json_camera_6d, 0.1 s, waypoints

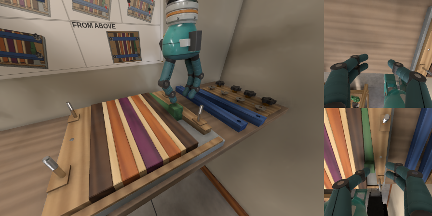R 51 -35 284, 8 87 49, 83 -33 44, 35, tips 0 -27 146, 12 25 147, -12 25 147. L -351 42 81, 0 83 56, 89 -26 38, 44, tips 0 31 145, 12 -30 147, -12 -30 146. Base. Head -22 33. Camera 211, 0 -84 -55
{"right": {"position": [0.051, -0.035, 0.284], "rotation": [-0.544, -0.375, 0.751, 0.835, -0.331, 0.440], "gripper": 0.035, "thumb": [0.000, -0.027, 0.146], "index": [0.012, 0.025, 0.147], "middle": [-0.012, 0.025, 0.147]}, "left": {"position": [-0.351, 0.042, 0.081], "rotation": [-0.465, -0.491, 0.737, 0.885, -0.262, 0.384], "gripper": 0.044, "thumb": [0.000, 0.031, 0.145], "index": [0.012, -0.030, 0.147], "middle": [-0.012, -0.030, 0.146]}, "base": [0.000, 0.000, 0.000], "head": [-0.382, 0.580]}

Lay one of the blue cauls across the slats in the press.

{"right": {"position": [0.116, -0.058, 0.337], "rotation": [-0.492, -0.453, 0.744, 0.870, -0.296, 0.395], "gripper": 0.035, "thumb": [0.000, -0.026, 0.145], "index": [0.012, 0.025, 0.147], "middle": [-0.012, 0.025, 0.147]}, "left": {"position": [-0.351, 0.042, 0.081], "rotation": [-0.466, -0.490, 0.737, 0.885, -0.252, 0.392], "gripper": 0.044, "thumb": [0.000, 0.031, 0.145], "index": [0.012, -0.030, 0.147], "middle": [-0.012, -0.030, 0.146]}, "base": [0.000, 0.000, 0.000], "head": [-0.379, 0.580]}
